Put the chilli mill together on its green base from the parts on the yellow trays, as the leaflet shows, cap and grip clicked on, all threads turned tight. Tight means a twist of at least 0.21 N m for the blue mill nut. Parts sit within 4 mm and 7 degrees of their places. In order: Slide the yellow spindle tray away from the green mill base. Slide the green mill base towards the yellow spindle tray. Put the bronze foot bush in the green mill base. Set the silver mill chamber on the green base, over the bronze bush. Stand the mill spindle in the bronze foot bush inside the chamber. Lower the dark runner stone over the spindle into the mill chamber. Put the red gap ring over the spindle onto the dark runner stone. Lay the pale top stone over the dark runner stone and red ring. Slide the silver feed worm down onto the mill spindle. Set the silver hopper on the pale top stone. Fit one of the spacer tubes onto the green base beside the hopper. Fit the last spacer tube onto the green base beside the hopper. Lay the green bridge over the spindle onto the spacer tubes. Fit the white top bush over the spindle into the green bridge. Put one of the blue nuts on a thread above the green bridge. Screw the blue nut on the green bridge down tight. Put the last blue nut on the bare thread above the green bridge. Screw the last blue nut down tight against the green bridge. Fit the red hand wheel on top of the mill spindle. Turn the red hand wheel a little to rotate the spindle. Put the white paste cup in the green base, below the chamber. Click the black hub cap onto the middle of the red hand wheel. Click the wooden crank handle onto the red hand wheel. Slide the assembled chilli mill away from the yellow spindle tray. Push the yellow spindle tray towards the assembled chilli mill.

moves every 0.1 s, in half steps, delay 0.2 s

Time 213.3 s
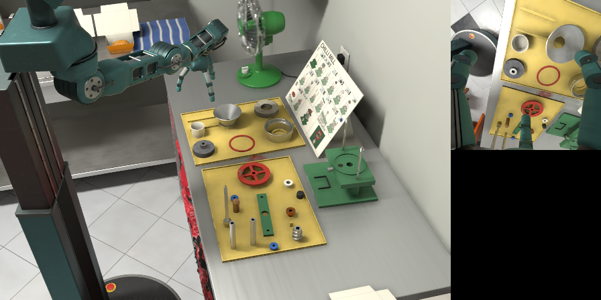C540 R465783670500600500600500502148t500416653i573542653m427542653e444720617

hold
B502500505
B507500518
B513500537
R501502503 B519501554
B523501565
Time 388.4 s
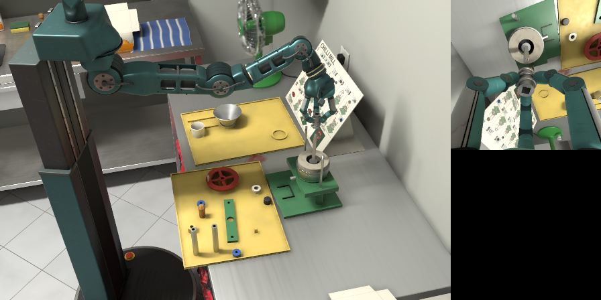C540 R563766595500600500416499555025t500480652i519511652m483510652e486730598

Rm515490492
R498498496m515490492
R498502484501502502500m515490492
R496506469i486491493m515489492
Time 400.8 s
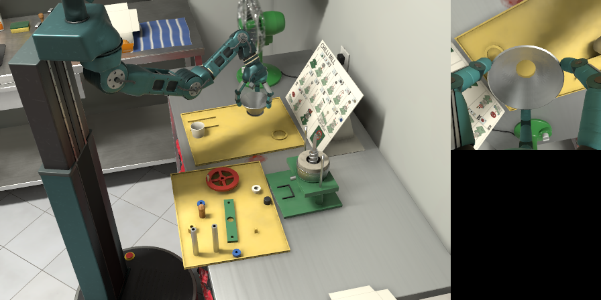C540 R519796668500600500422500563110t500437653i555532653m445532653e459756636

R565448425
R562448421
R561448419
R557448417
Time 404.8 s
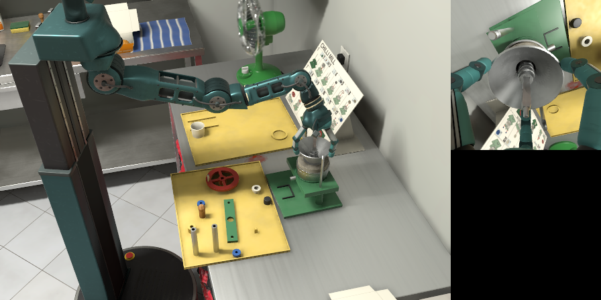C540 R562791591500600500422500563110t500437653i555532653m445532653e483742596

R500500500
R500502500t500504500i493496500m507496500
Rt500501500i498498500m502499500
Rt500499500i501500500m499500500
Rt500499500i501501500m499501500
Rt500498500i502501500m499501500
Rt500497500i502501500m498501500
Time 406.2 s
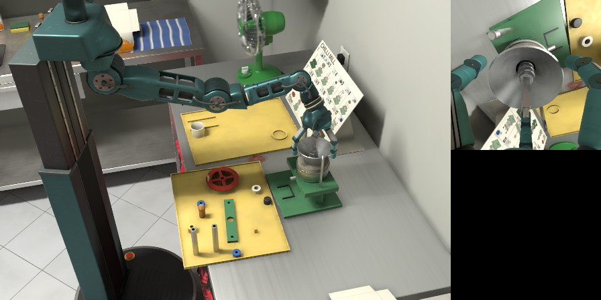C540 R562791591500600500422500563125t500429653i561535653m439535653e483742596

hold
E491500
E468500
E435500
E403500
E383500
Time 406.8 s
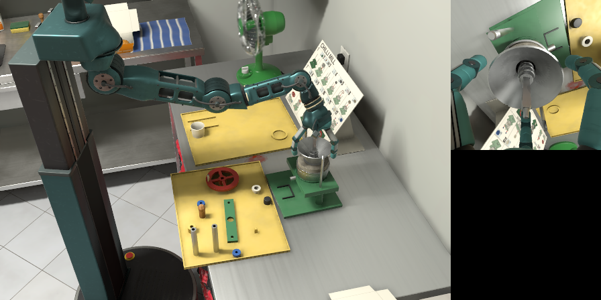C540 R562791591500600500422500563125t500429653i561535653m439535653e483742596

E382500
E401500
E435500
hold
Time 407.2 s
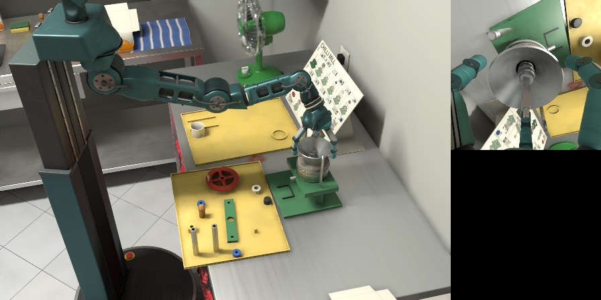C540 R562791591500600500422500563125t500429653i561535653m439535653e483742596

hold
hold
hold
hold
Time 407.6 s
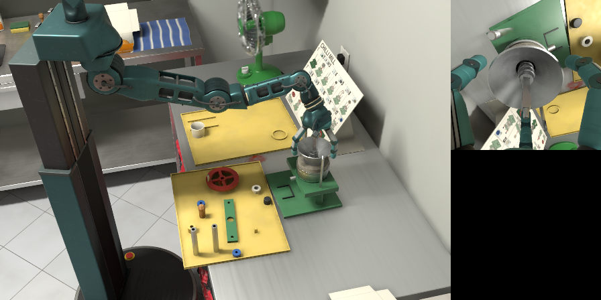C540 R562791591500600500422500563125t500429653i561535653m439535653e483742596

hold
R500476500
R500450500
R499420498
R493410492t500503500i498499500m502499500
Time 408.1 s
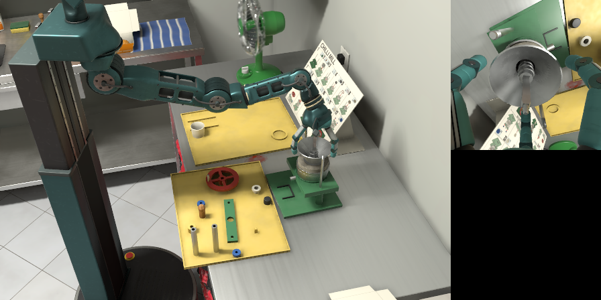C540 R562787591500600500422500563125t500429653i561535653m439535653e484740596

R480422464500504500500t500509500i493496500m507496500
R463450434500510500500t500512500i490494500m510494500
R450488413501512502500i490494500m510494500
R444514409501514502500t500505500i490494500m510494500
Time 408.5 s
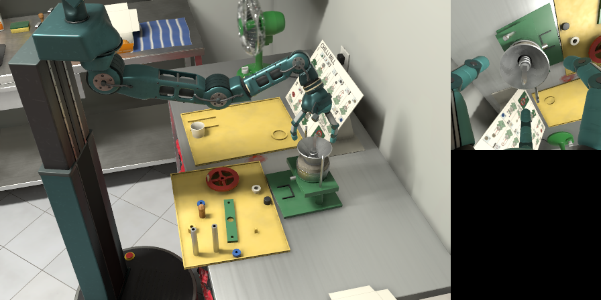C540 R559771584501600500424501565111t500437653i556532653m444532653e484740592

R440530410499514503500t500503500i490494500m510494500
R438532415499514503500t500504500i490494500m510494500
R433530418501512502500t500507500i490494500m510494500
R429530422500514500500t500508500i490494500m510494500
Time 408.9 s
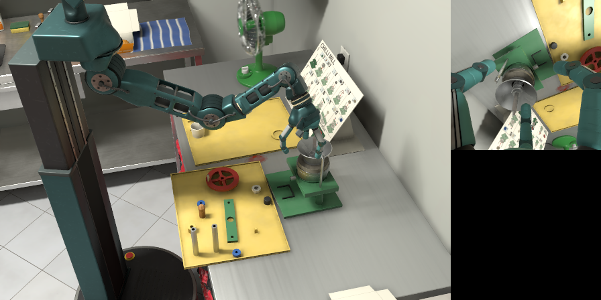C540 R547776566500600500431500572088t500443653i544525653m456525653e479753583

R427532422500514500500t500508500i490494500m510494500
R424532425499514503500t500511500i489494500m511494500
R422532430501514502500t500512500i489494500m511494500
R419532435501514502500t500512500i490494500m510494500
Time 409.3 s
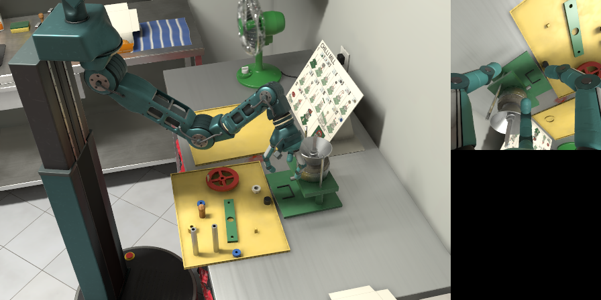C540 R532782550501600500438500579063t500454653i532518653m468518653e470765574

R416532438501514502500t500513500i495497500m505497500
R413532441498514501500t500513500i496498500m504498500
R410534446498516501500t500504499i494497498m506497498
R409534451501516502500t500502500i499499500m501499500
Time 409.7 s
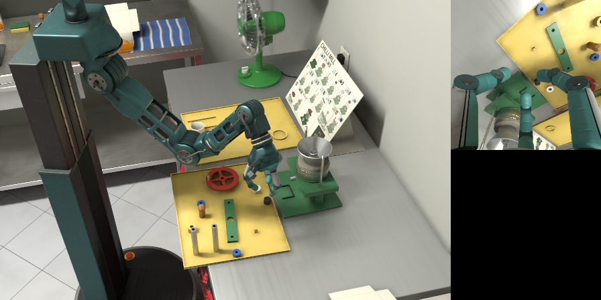C540 R515788537501600500446500584039t500470653i523513653m477513653e459775568

R407534456501516502500t500502500
R404536461501516502500
R404536467500516500500
R409534472500514500500
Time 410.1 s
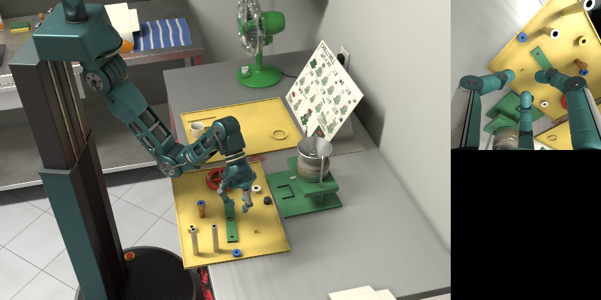C540 R495796527501600500456500590034t500474653i521512652m479512652e446784565

R431534482499510503500
R457534490499506503500
R482522495
hold
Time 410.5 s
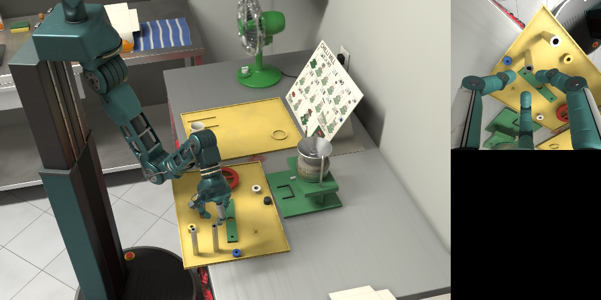C540 R480803523500600500463500593034t500474653i522512653m478512653e434790567

hold
hold
R500518500
R503534501
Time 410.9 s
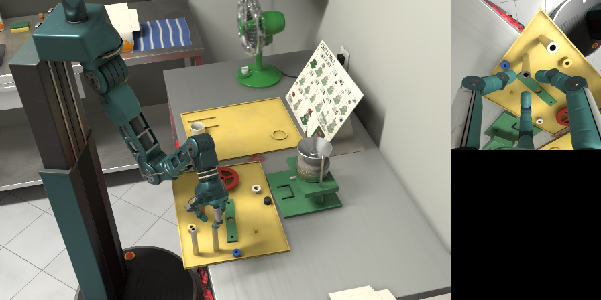C540 R480804523500600500464500593034t500474653i522512653m478512653e433791567

R503540501
R503534501500502500500
R500522500
hold
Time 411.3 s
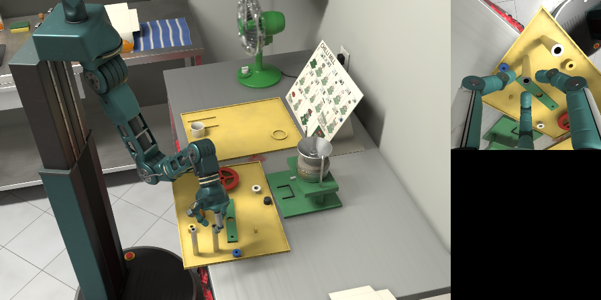C540 R480811523500600500464500593034t500474653i522512653m478512653e430793569

hold
Rt500503500i497498500m503498500
Rt500506500i495497500m505497500
hold
Rt500506500i495497500m505497500
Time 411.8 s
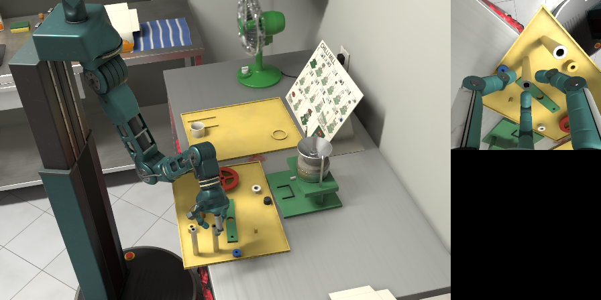C540 R480812523500600500465500593029t500477653i520511653m481511653e430793570

Rt500506500i495497500m505497500
Rt500506500i495497500m505497500
Rt500506500i495497500m505497500
Rt500502499i499499499m501499499
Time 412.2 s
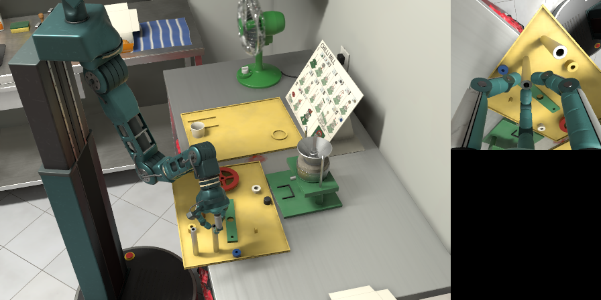C540 R480812523500600500465500593016t500484653i514508653m486508653e430793570

Rt500506496i491495495m509495495
Rt500512493i484491490m516491490
Rt500516491i479488486m521488486
Rm520489487
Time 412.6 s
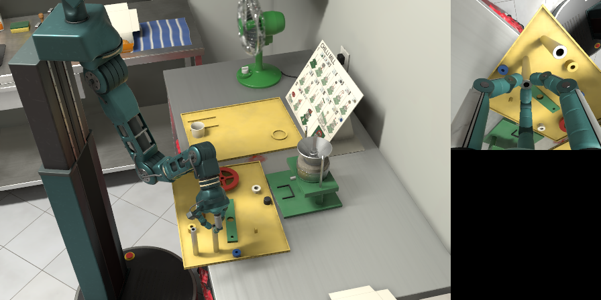C540 R480812523500600500465500593012t500486652i513508653m488507652e430793570

Rm519489488
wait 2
R501476502
R507450502500498500500
R533434511500492500500
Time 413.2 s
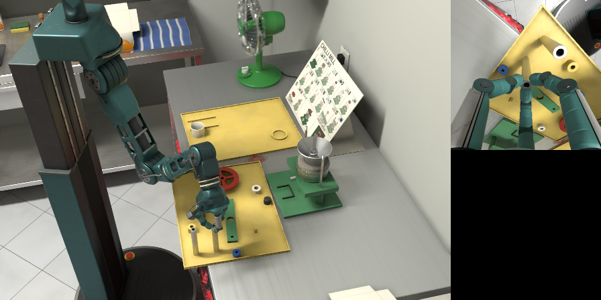C540 R480811523500600500465500594011t500487651i513507652m488507652e430793569

R560432523500484500500
R580436534500478500500
R588442541500476500500
R590446547500478500500
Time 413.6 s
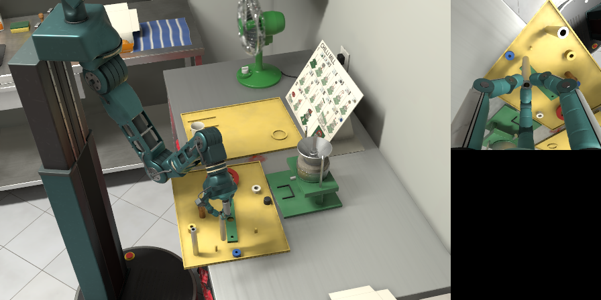C540 R491797527500600500456500590011t500487651i513507652m488507652e442786566

R588446552500478500500
R582446556502478499500
R582448560502478499500
R579450565500478500500
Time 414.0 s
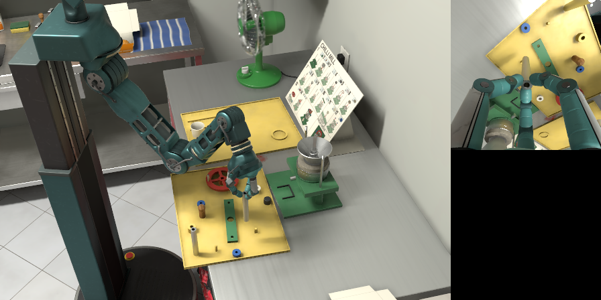C540 R509786537499600500442500581011t500487651i513507652m488507652e457777568

R576450568499478498500
R573448572499478498500
R569450575502478499500
R567450580502480499500t500514493i479488486m519490488
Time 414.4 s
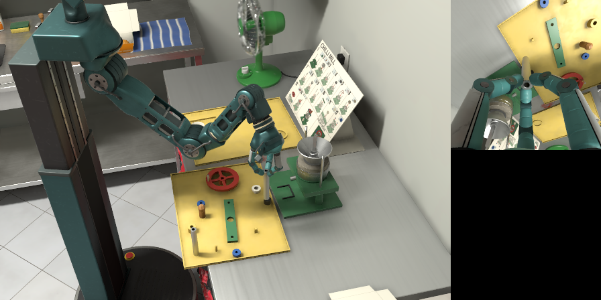C540 R525776551499600500430500571011t500487651i513507652m488507652e469767574

R563452581501480497500m519490488
R560452584499480498500m519490488
R557454587500480500500m519491488
R551452591499480498500m519491488
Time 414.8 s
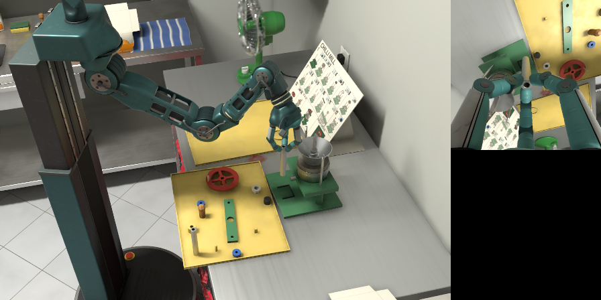C540 R538766568499600500420500560011t500487652i513507652m488507652e478755582

R548454592501480497500m520491488
R544454595501480497500m519491489
R542454594500480500500m519491489
R539454597500480500500m520491488
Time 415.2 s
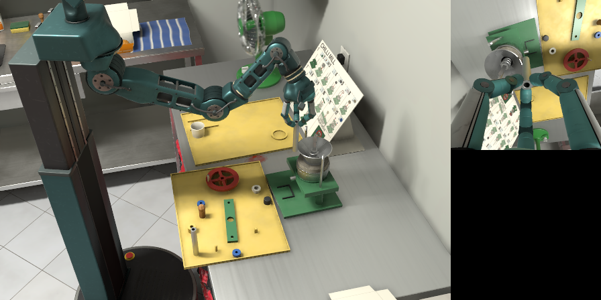C540 R548756587500600500412500548011t500487652i513507652m488507652e483742593

R534458596500482500500m520491488
R527472588501484497500m520491488
R521490573501486497500m520491488
R512518544m520491488
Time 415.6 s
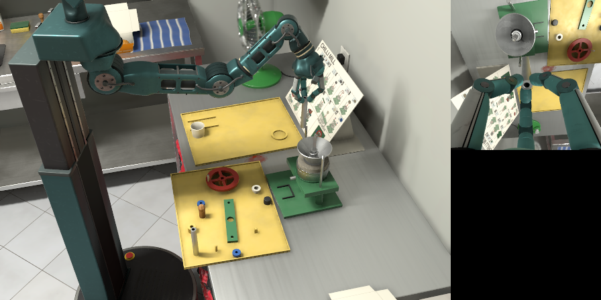C540 R555748606499600499407499536011t500487652i513507652m488507652e486728603

R506534519m520491488
R501530502m520491488
Rm520491488
R500502500m520491488
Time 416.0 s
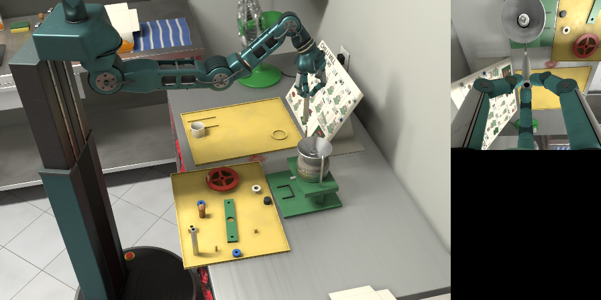C540 R557753612500600500406500533011t500487652i513507652m488507652e485729606

Rm520491488
Rm520491488
R499500498m520491488
R503504489498500501500m520492488
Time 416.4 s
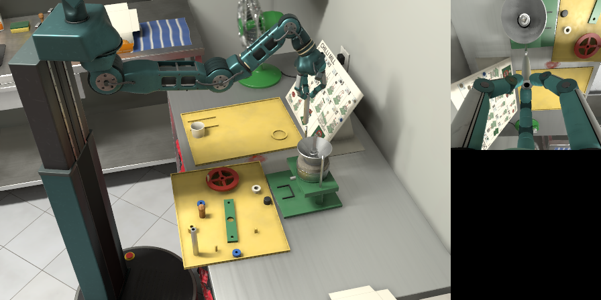C540 R557754613500600500406500533011t500487652i513507652m488507652e485730606

R504510480m520492488
R503514482m520492488
R502518493t501514493m520492488
R500512500t501514493m520492488
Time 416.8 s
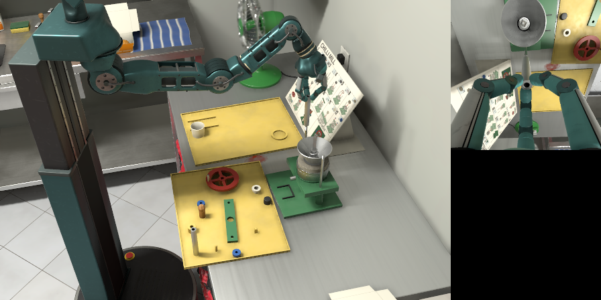C540 R557755610499600499406500533011t500487652i513507652m488507652e485731605

Rt501514493m520492488
Rt501514493m520492488
Rt501514493m520492488
R499502498t501514493m520492488
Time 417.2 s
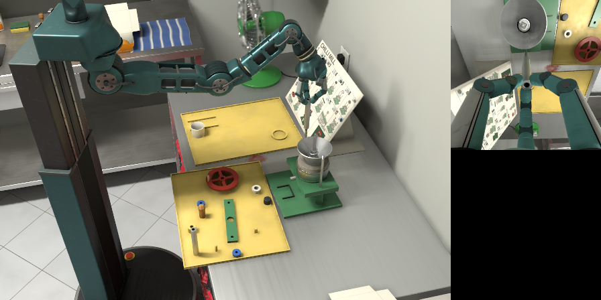C540 R557757610500600499406500533011t500487652i513507652m488507652e485732605

R500522500t501514493m520492488
R500544500t501514493m520492488
R500562500t501514493m520492488
R500572500t501514493m520492488
R500576500t501514493m520492488
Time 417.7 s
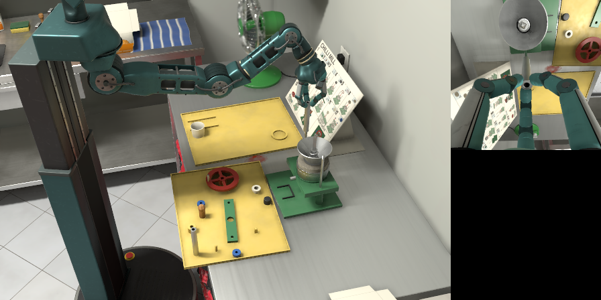C540 R557763610499600499406500533011t500487652i513507652m488507652e483737604

R500576500t501514493m520492488
R500572500t501514493m520492488
R500566500t501514493m520492489
R500550500500500500500t501514493m520493489
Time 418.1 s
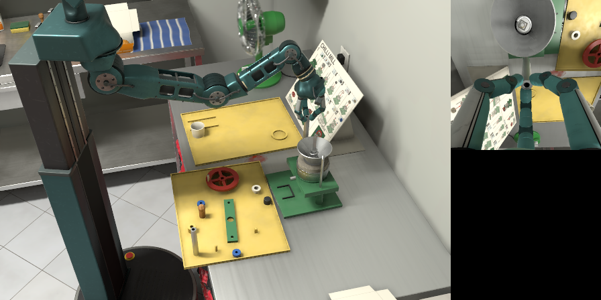C540 R558779610499600499406500533011t500487652i513507652m488507652e481746604

R498534501t501510495i483491490m516494492
R498516501t500504498i494497497m506498497
R500504500t500499500i501500500m499500500
Rt500499500
